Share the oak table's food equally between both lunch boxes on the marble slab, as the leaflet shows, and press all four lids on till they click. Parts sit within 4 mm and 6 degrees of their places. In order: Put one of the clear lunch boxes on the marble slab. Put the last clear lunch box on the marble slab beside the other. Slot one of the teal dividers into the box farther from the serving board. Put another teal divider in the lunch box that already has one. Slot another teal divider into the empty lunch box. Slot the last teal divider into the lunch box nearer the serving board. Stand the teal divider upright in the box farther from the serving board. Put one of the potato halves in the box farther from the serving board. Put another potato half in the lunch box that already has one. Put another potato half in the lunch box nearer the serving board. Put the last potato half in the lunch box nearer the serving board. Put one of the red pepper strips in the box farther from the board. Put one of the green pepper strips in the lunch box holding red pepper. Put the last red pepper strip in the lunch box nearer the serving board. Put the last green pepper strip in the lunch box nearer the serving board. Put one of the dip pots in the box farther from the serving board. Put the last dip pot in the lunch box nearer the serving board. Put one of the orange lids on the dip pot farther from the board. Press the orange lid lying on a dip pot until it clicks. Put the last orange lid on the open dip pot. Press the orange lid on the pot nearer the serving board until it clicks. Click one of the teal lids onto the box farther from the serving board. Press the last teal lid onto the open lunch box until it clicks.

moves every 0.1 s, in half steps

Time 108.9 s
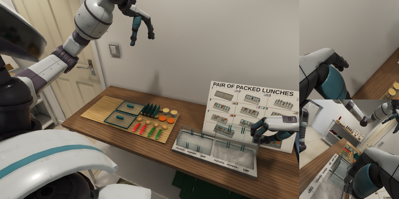C535 R610643368475595521413469538000t521548653i529567655m506568655e579591266 L490557471500600500433500426119t522514652i530370654m506370654e383576462

R525572483
R510564497
R500542500
hold
hold
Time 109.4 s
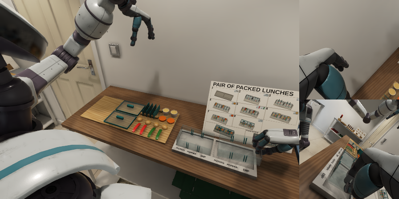C535 R613656366476595520413470538000t521548653i529567655m506568655e578596269 L490557471500600500433500426119t522514652i530370654m506370654e383576462

hold
R498512501500504500500
R495522503500510500500
R493528504
R490526503501504502500
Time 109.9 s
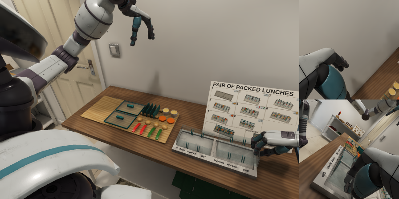C535 R612660366477595521414470542000t521548653i529567655m506568655e577598267 L490557471500600500433500426119t522514652i530370654m506370654e383576462

R491518505501500502500
R493510504501496502500
R493502504501494502500
R493504504499494503500
R497506507491496505500
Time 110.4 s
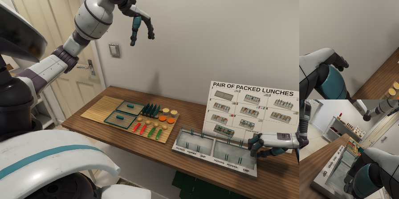C535 R610662367476595521414469540000t521548653i529567655m506568655e577600269 L490557471500600500433500426119t522514652i530370654m506370654e383576462

R502508508485500509500
R503512505490502511500
R504518500499502510500
R505520497504502511500
R504516495504502511500e495510519
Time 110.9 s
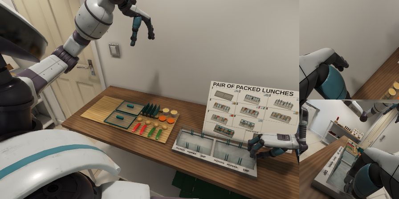C535 R611666368467593516417464542000t521548653i529567655m506568655e576602277 L490557471500600500433500426119t522514652i530370654m506370654e383576462

R502510496e499502510
hold
hold
hold
R499500498t502512496i500492497m500495497
Rt501504499i500497499m500498499
